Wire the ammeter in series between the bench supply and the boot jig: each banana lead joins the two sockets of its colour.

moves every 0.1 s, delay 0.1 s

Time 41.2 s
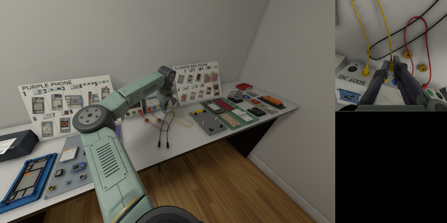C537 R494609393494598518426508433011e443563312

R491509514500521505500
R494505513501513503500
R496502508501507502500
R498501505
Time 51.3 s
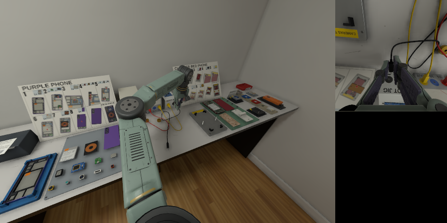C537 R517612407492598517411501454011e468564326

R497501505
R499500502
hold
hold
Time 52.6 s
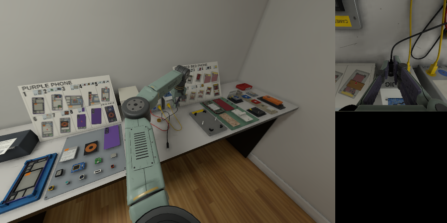C537 R514613416491598519408500462011e472565327

R494500510503499501500
R493500510
hold
hold
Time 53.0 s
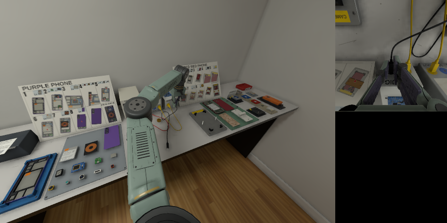C537 R513613417491598519408500461011e473565328

R497500505502500501500
R499500502501501500500
R501500500500501500500
R501500499
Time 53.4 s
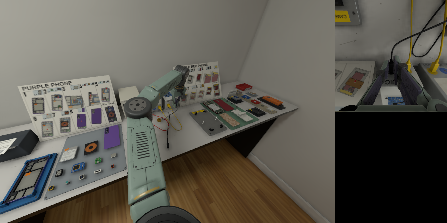C537 R513613417492598519408500461011e473565328

R501500499
hold
R501500499499500499500
hold
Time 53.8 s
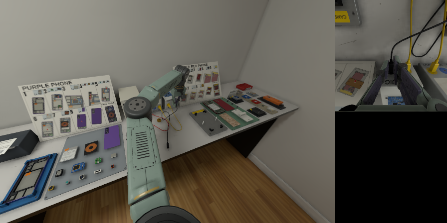C537 R513613417491598519408499462011e473565328

hold
R500500500500500500500
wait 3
R501500500500500500510
R501500500500500500508
hold
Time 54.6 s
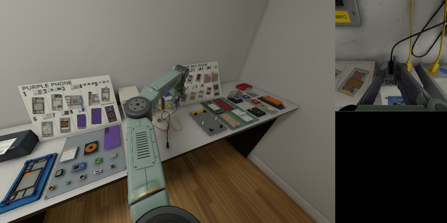C537 R513613417492598519408500461011e473565328

hold
R499499500500500500517
R500490498500497499500
R501477496500492498500
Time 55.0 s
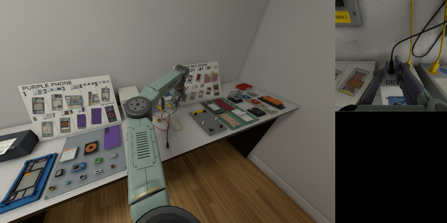C537 R513613417492598519408500461020e473565328

R500468489501481496500
R499466481502468493500
R496476471504461491500
R493488463507459490500
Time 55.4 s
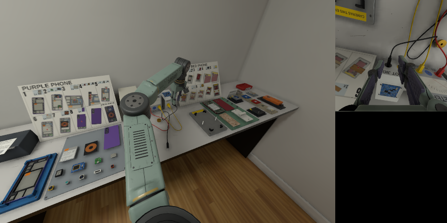C537 R513601412493598519422506438036e471559326

R491496457508458489500
R491499457507459489500
R491501456505458488500
R491501455503459487500
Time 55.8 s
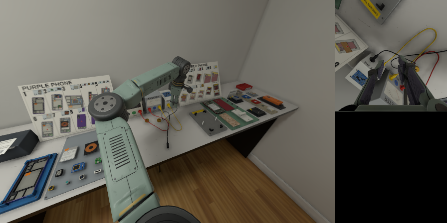C537 R511598398494597525465521409036e453555315

R491501456499460487500
R491501456495459488500
R491501456490459490500
R491500457487460491500
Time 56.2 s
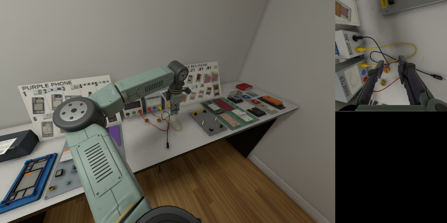C537 R506598377496597524535524409036e440552305

R491501457485460493500
R491502458483460496500
R492505459483460498500
R493510462484462500500
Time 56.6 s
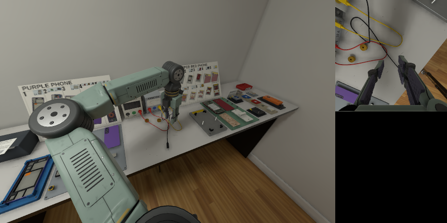C537 R502598358498600502582503442036e436549298

R494515468487466501500
R495518474490470503500
R496518480493477503500e495502494
R498515486495484502500e493510498
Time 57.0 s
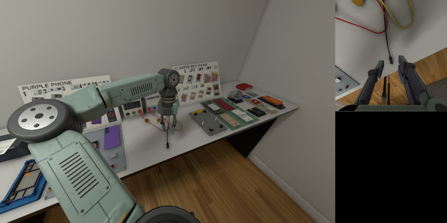C537 R500604344501599484599498490036e433547293

R499510493497491501500e494514502
R499506497e496513503
R500503499500499500500e497509502
Re499504501
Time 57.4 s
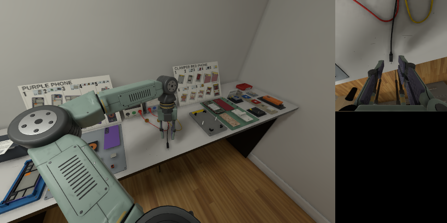C537 R499609340501598479600500506036e431551293

hold
R500500500
R500500500500500500486
R500504499
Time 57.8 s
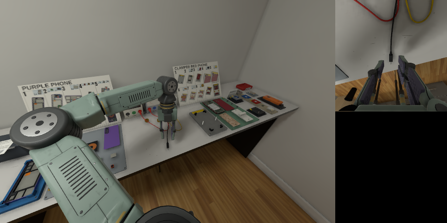C537 R499609340502598479600500506036e430552293

R500510499
R500517499500501500500
R500522499
R500522498
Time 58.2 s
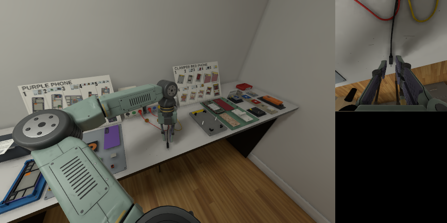C537 R499613340501598479600500506022e430554294

R500519499
R500512500
R500506500
hold
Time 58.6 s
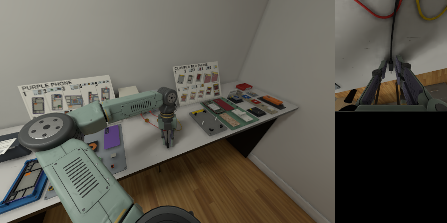C537 R499621340501598479600500506022e429557294

hold
R500500500500500501478
hold
hold
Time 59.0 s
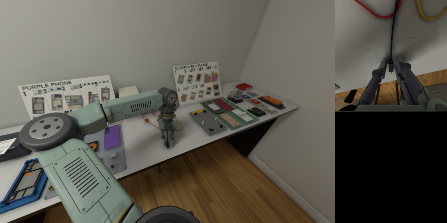C537 R499621340501598479600501505021e429558294

hold
hold
hold
hold
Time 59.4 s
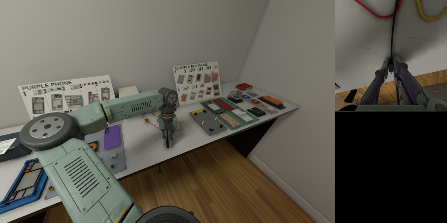C537 R499621340500598479600501505011e429557295

hold
hold
hold
R498489501501506499500
R496477503503514497500
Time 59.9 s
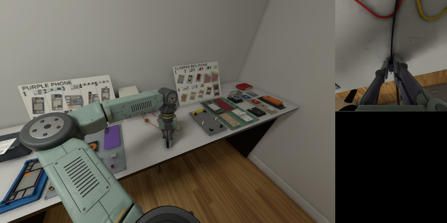C537 R499621340501598479600501506011e429557295

R493468505506525496500
R490465507510534497500
R482470511513538499500
R473479515514539500500
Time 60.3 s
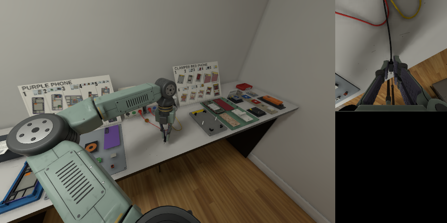C537 R496609342500599489596497471011e427556291

R467489518515539502500
R465496519515538504500
R464499520514540507500
R464500520511540509500
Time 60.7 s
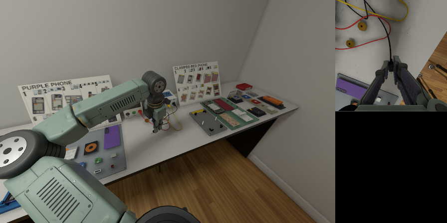C537 R483603349497599512565511424011e420561281

R462501521508541510500
R462502521504541511500
R463502520500540512500
R462502519497540512500
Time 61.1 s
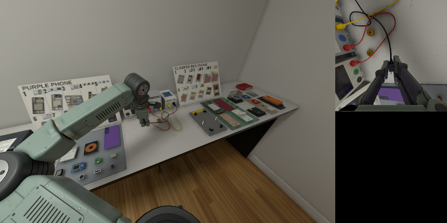C537 R467603358496597526509526404011e415568274

R462502520494541511500
R463504520492541511500
R467509521493541510500
R471514522494539509500
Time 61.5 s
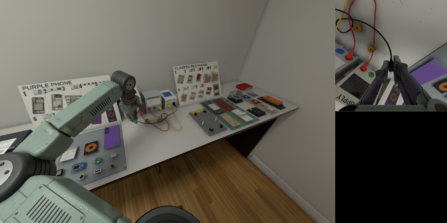C537 R453604365495597522457518411011e416569276

R477517521496535508500
R483518520498530507500
R489513517500521505500
R493507515501513503500
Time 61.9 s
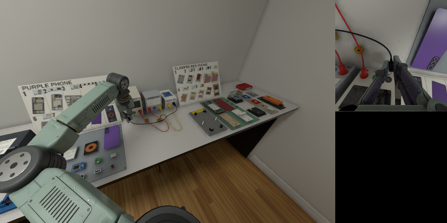C537 R441611375493598517413503450011e418572281

R496503511501507502500
R498502506500503501500
hold
hold
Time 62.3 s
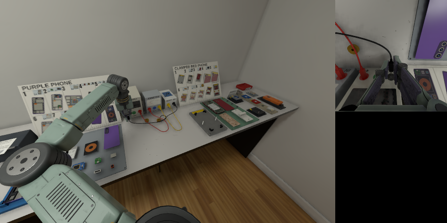C537 R438613380493598519408500461011e419573283

hold
R499499503
R497498505501500501500
R497498507
R497499507
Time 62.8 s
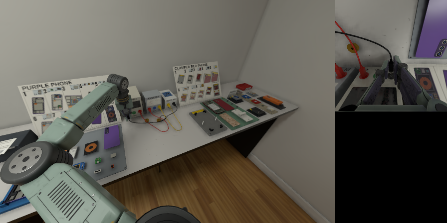C537 R438613380493598519408500461011e419572284

R497500508
R496500509501500500500
R496500509502500501500
R496500509
